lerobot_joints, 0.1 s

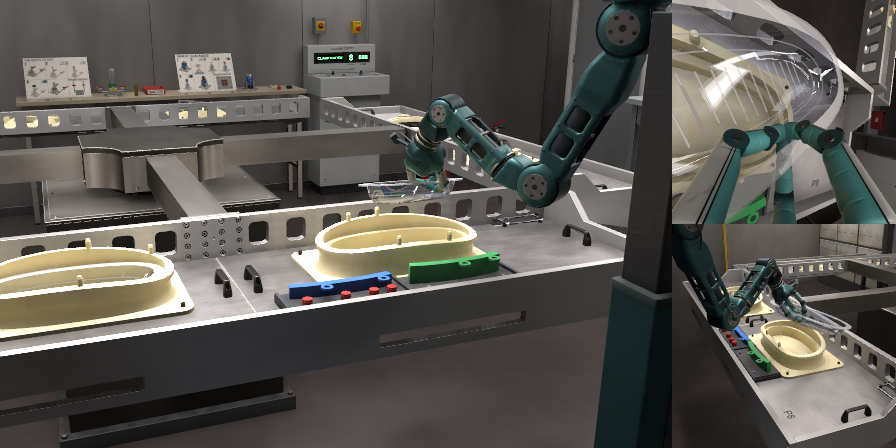R joints -31 19 108 -5 -91 118, 529 154 1088, 48 -45 -75, -27 -89 36, 1, tips 0 -5 150, 6 3 152, -12 7 154. Torso joints 838. Base. Camera -1036 1012 1523, 89 -35 -29, -36 -93 0
{"j1.pos": -31.5, "j2.pos": 18.6, "j3.pos": 107.9, "j4.pos": -4.9, "j5.pos": -90.7, "j6.pos": 117.5, "grip.pos": 0, "thumb_x.pos": 0.0, "thumb_y.pos": -4.8, "thumb_z.pos": 150.3, "index_x.pos": 6.0, "index_y.pos": 3.5, "index_z.pos": 151.7, "middle_x.pos": -12.2, "middle_y.pos": 7.0, "middle_z.pos": 153.5, "t1.pos": 838.0, "forward.pos": 0.0, "left.pos": 0.0, "turn_left.pos": 0.0}

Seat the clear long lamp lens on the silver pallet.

{"j1.pos": -42.2, "j2.pos": 27.8, "j3.pos": 91.5, "j4.pos": -17.7, "j5.pos": -93.8, "j6.pos": 137.3, "grip.pos": 24, "thumb_x.pos": 0.0, "thumb_y.pos": 19.3, "thumb_z.pos": 132.6, "index_x.pos": -26.0, "index_y.pos": -15.2, "index_z.pos": 120.8, "middle_x.pos": 24.7, "middle_y.pos": -14.9, "middle_z.pos": 121.6, "t1.pos": 838.1, "forward.pos": -0.2, "left.pos": 0.0, "turn_left.pos": 0.0}
